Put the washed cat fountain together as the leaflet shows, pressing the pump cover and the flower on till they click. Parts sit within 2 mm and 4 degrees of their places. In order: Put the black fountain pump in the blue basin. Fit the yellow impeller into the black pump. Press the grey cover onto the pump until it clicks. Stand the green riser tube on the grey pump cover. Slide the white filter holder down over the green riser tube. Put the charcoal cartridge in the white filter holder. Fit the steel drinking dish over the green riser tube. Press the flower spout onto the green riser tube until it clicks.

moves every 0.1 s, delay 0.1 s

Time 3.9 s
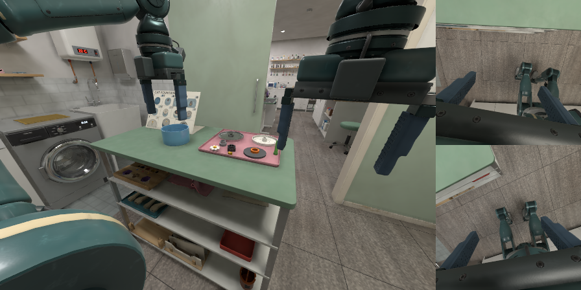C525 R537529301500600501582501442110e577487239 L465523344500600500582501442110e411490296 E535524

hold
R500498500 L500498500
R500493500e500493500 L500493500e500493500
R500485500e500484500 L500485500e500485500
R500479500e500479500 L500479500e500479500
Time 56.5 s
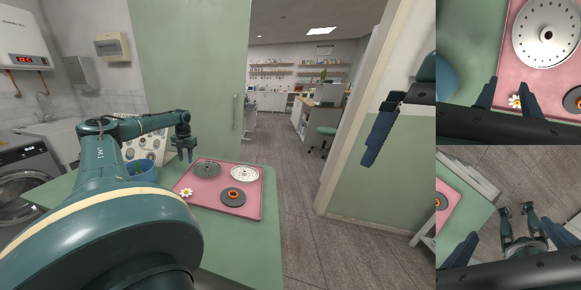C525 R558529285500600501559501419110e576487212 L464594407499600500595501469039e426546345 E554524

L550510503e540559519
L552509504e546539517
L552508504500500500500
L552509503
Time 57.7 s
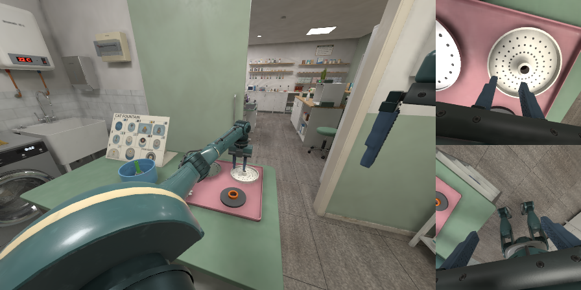C525 R558529285500600501559501419110e576487212 L529607411500600499595500470039e484567353 E554524

L509511501
L503504501
hold
hold
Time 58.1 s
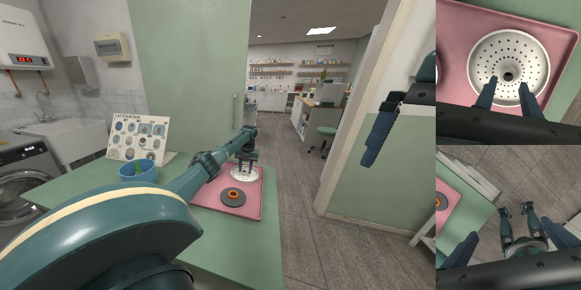C525 R558529285500600501559501419110e576487212 L533611411500600500595500469039e487568353 E554524

L500499506
L500499511
L501503507
L500508502
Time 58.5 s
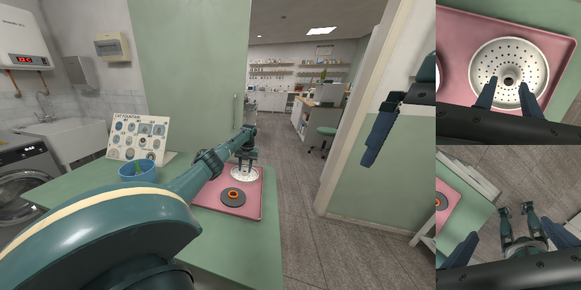C525 R558529285500600501559501419110e576487212 L533612414500600500595500469039e491564352 E554524

L499510500
L500509500
L501506500
L500503500
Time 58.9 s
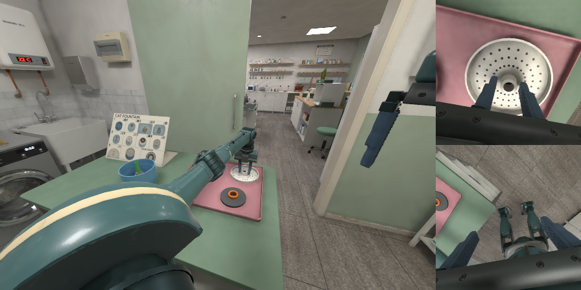C525 R558529285500600501559501419110e576487212 L533615414500600500595500469039e491566352 E554524

L500501500
L500500500500500500483
L500500500
hold
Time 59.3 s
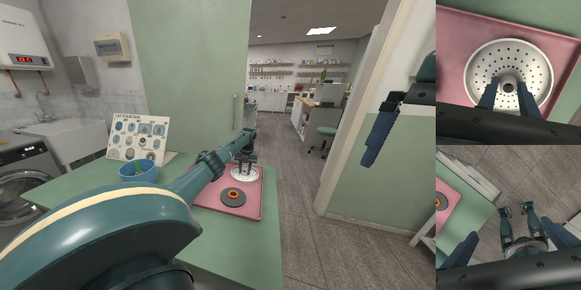C525 R558529285500600501559501419110e576487212 L533615414500600500595500469027e491566352 E554524

hold
hold
L500500500500500500493
L500500500500500500504
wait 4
L498486500
L493473500
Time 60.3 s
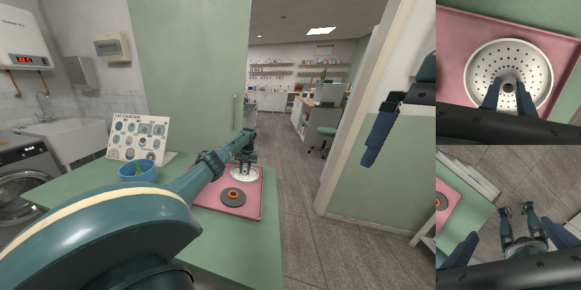C525 R558529285500600501559501419110e576487212 L532613414500600500595500469027e490566352 E554524

L480466499
L465468497
L453475496
L448481496499499500500
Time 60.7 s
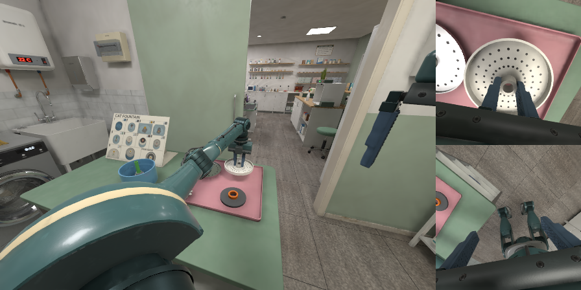C525 R558529285500600501559501419110e576487212 L519600413500600501595500469027e476566355 E554524

L446486495e449500501
L446488495e448495498
L446489495e448489495
L445489496e449485492
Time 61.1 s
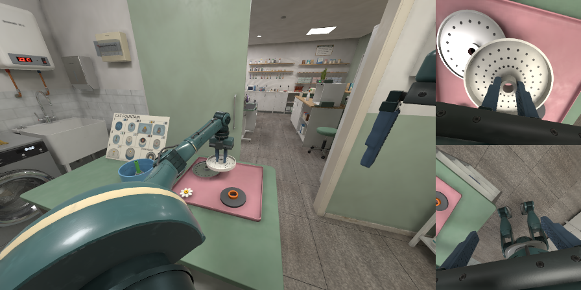C525 R558529285500600501559501419110e576487212 L495595411500600500595500470027e453565354 E554524

L446489496e452482489
L446489496
L446489495
L446488495
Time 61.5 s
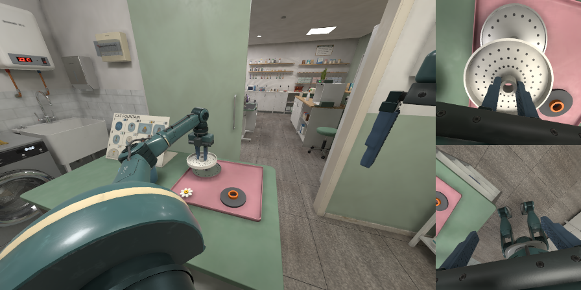C525 R558529285500600501559501419110e576487212 L472590409500600500595500469027e432554348 E554524

L446488495e463449476
L447489495e472452476
L446490495e478462476
L445491496
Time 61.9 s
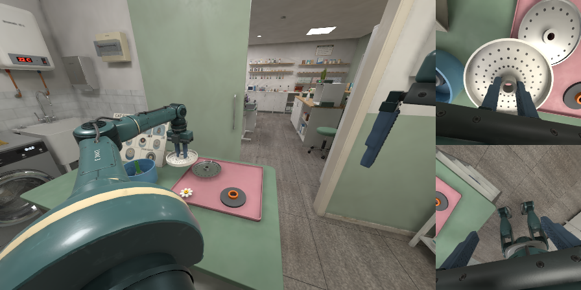C525 R558529285500600501559501419110e576487212 L449586407500600500595500469027e419535338 E554524

L445493496
L445494495
L445496494
L445498495
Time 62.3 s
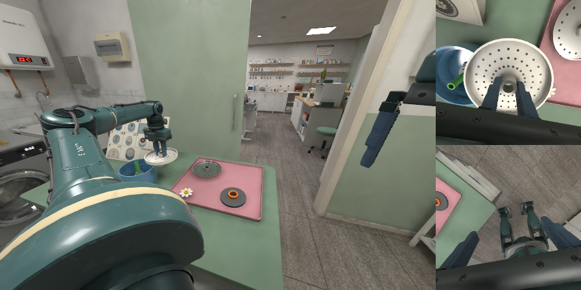C525 R558529285500600501559501419110e576487212 L425584404500600500595500470027e413528331 E554524

L446500495
L450502495
L460506496
L473508498
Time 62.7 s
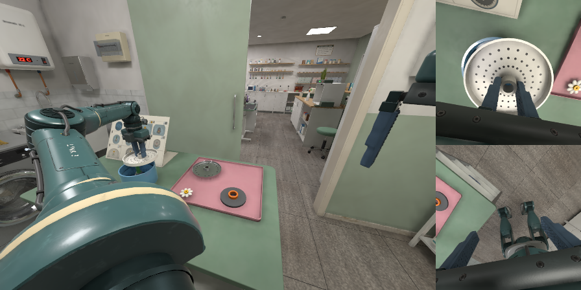C525 R558529285500600501559501419110e576487212 L404585402501600500595499470027e411529328 E554524

L488506499
hold
L500499500
hold
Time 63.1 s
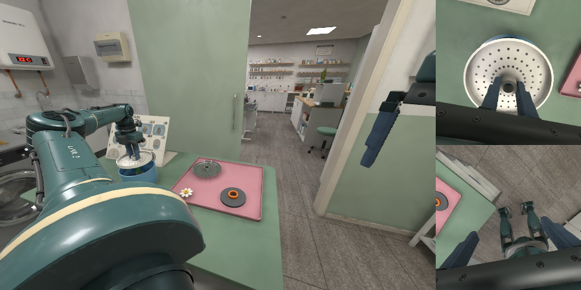C525 R558529285500600501559501419110e576487212 L400586402500600500595500470027e411530328 E554524

hold
L500505500
L500510500
hold
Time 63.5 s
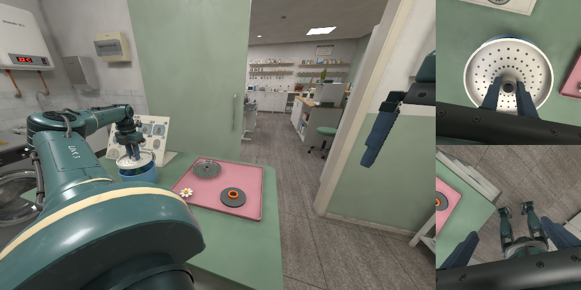C525 R558529285500600501559501419110e576487212 L400589402500600500595500470027e411530328 E554524

L500502500
hold
hold
L500508500
L501516500
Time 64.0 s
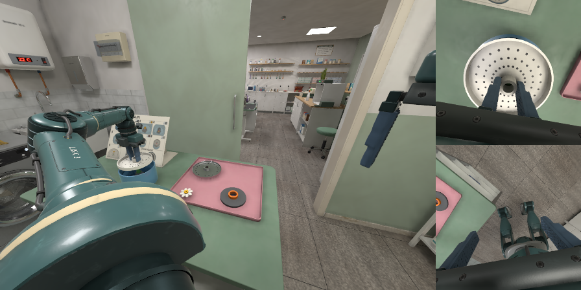C525 R558529285500600501559501419110e576487212 L400590402500600500595500470027e411531329 E554524

L501517500
L500513500
L500507500
hold
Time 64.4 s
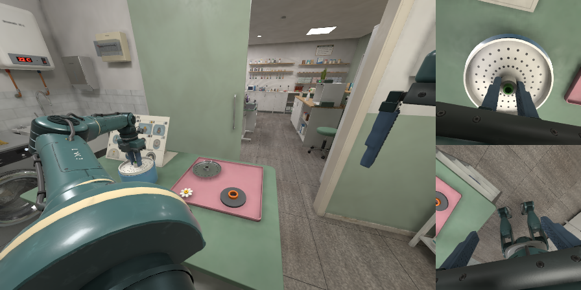C525 R558529285500600501559501419110e576487212 L400596402500600500595500470027e410532329 E554524

hold
hold
L500507500
L500514500
L500516501
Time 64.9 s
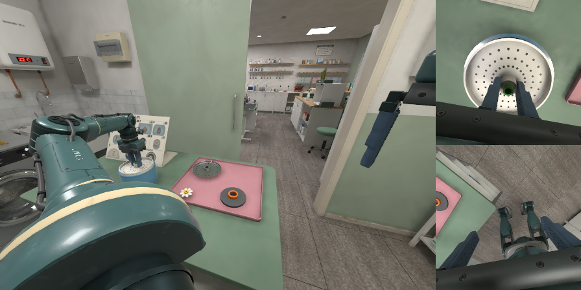C525 R558529285500600501559501419110e576487212 L400598402500600500595500470027e410533329 E554524

L500513500
L500507500
hold
hold
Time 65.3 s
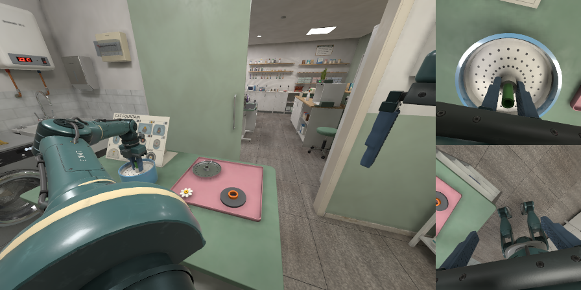C525 R558529285500600501559501419110e576487212 L400603402500600500595500470027e411534330 E554524

L500500500500500500510
hold
hold
hold
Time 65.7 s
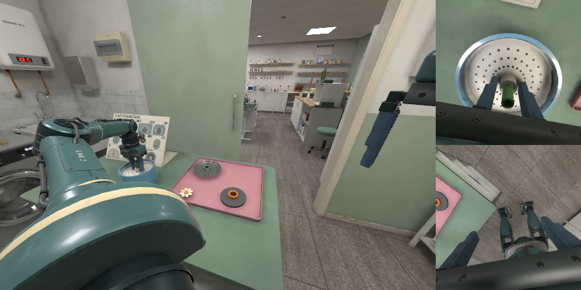C525 R558529285500600501559501419110e576487212 L400603402500600500595500470037e411534330 E554524

hold
L500486500
L500470500
L502458499
L507454498
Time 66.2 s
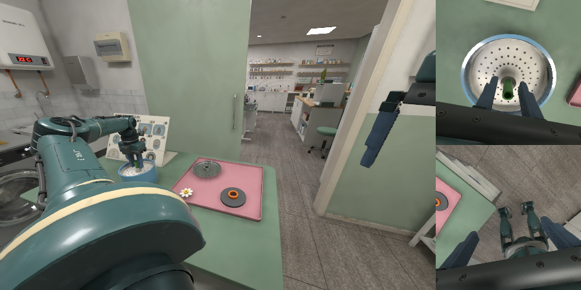C525 R558529285500600501559501419110e576487212 L401594402500600500595500470037e410531328 E554524

L524466494
L541483490500500500515
L551497487e497486489
L553503486
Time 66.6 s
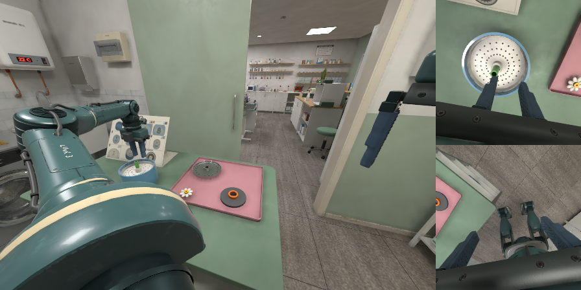C525 R558529285500600501559501419110e576487212 L413582399500600500595500470046e409525324 E554524

L553506486
L552508487
L553511487
L553512486
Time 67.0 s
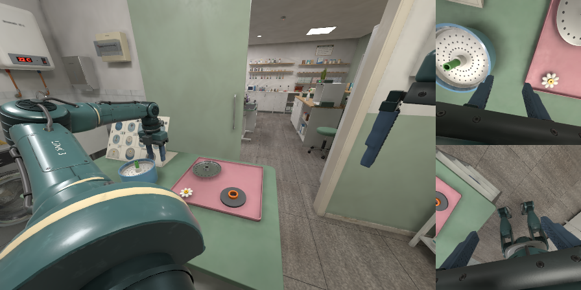C525 R558529285500600501559501419110e576487212 L436585393499600500595501470052e410523324 E554524

L552513486
L551514487
L551515487
L550515487
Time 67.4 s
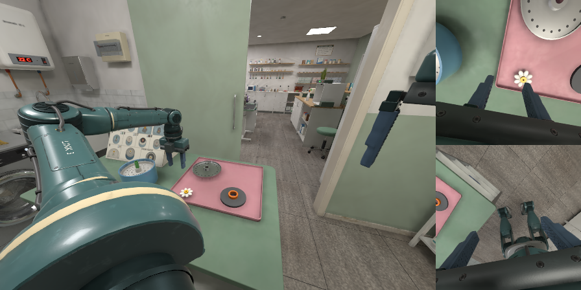C525 R558529285500600501559501419110e576487212 L458591387499600500595501470052e414527330 E554524

L551515486
L551515486
L551515487
L551515487
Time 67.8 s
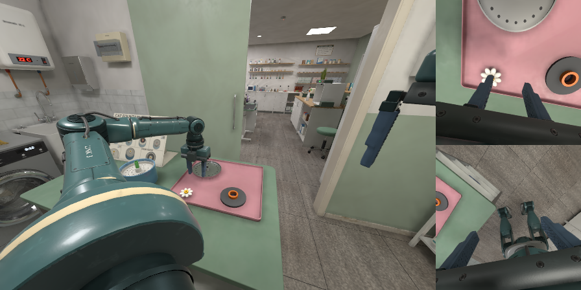C525 R558529285500600501559501419110e576487212 L480597382499600500595501470052e421539341 E554524

L551515486
L551515486
L550515487
L546517488
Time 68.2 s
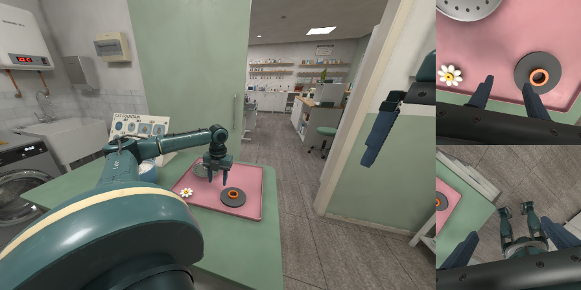C525 R558529285500600501559501419110e576487212 L503603376499600500595501470052e436560349 E554524

L532520491
L516520495
L506513498
hold
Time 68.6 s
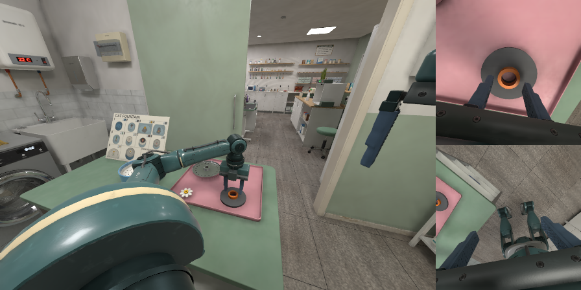C525 R558529285500600501559501419110e576487212 L514611373499600500595501470052e444568351 E554524

L500501500
hold
hold
L499501502
L498502503
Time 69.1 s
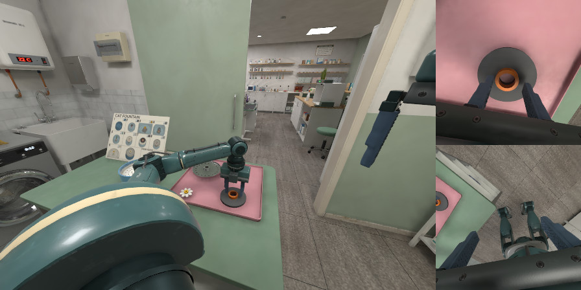C525 R558529285500600501559501419110e576487212 L514612373499600500595500470052e444568351 E554524

L498507502
L499511501
L499508500
L500503500
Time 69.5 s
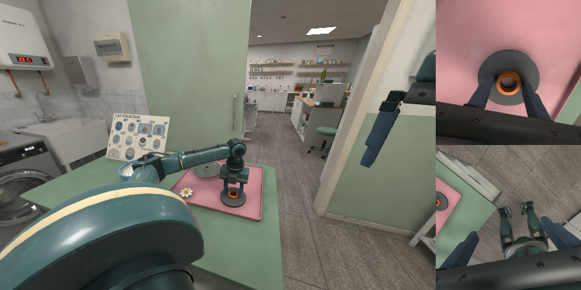C525 R558529285500600501559501419110e576487212 L514615374499600500595501470052e443569350 E554524

hold
L500501500500500500484
hold
L500500500
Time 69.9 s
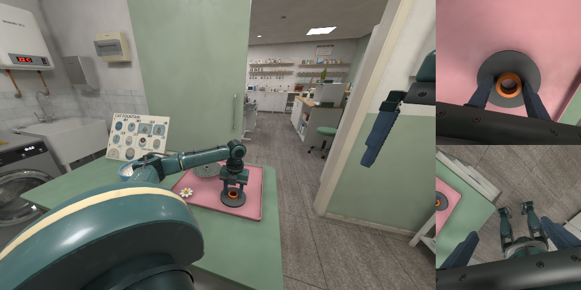C525 R558529285500600501559501419110e576487212 L514616374499600500595501470045e443569350 E554524

hold
hold
L500500500500500499493
hold
L500500500500500500504
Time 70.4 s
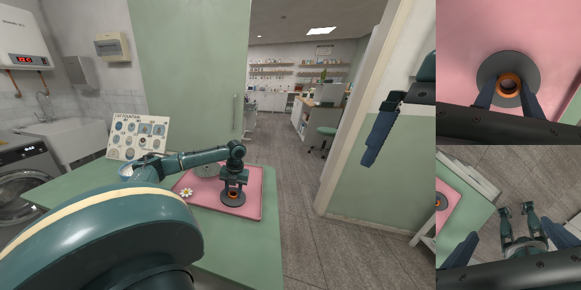C525 R558529285500600501559501419110e576487212 L514615374500600500595500470041e443569350 E554524

hold
hold
hold
hold
L498487500
